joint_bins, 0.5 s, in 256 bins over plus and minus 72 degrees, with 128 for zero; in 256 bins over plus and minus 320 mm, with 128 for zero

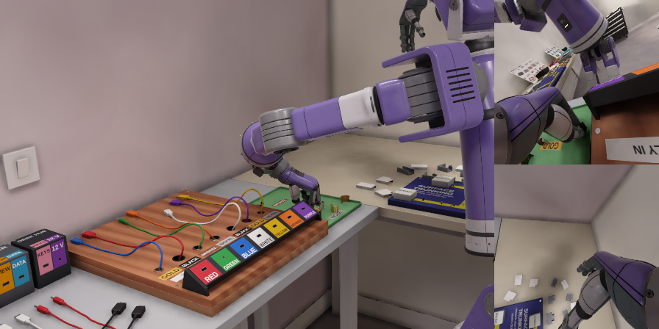R joints 134 27 -93 16 -92 106 -171, 562 -368 437, -44 18 -88, 83 -29 -47, 96, tips 15 -12 123, 21 106 124, 4 106 125, -13 107 122. L joints 89 38 -97 65 127 -84 -117, 434 174 27, -10 -10 -99, 69 71 -14, 0, tips 15 -38 125, 17 -51 125, 7 -44 69, -10 -40 62. Torso joints 489. Base. Camera -763 1141 645, 80 -52 -29, -55 -83 -5

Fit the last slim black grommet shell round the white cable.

128 128 128 128 128 128 128 255 128 128 128 128 128 128 128 128 128 128 128 128 130 130 129 131 128 127 131 0 128 128 128 128 128 128 128 128 127 128 128 127 128 128 128 128
